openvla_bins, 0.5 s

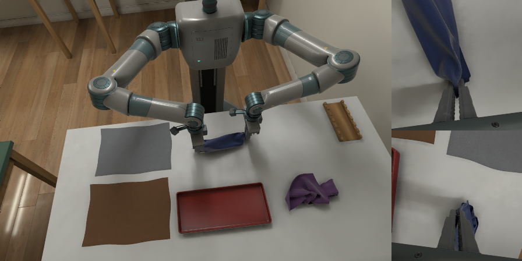R 8 75 1107, 6 51 86, -17 -84 51, 7. L 249 24 1187, 6 51 86, -11 -85 51, 8. Base. Camera 1934, -6 -51 -86

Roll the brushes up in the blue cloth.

136 154 130 127 117 110 8 128 130 132 128 128 128 16 128 128 128
